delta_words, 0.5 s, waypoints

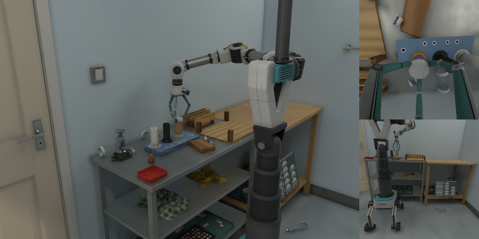R -17 551 1746, 0 100 1, -97 0 -25, 53, tips 0 -33 199, 29 16 199, -28 16 199. Base. Camera 1506, 0 30 95, 100 1 0

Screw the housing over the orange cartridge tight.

R up 1 ccw 48 open 8t500495500i504502501m496502500
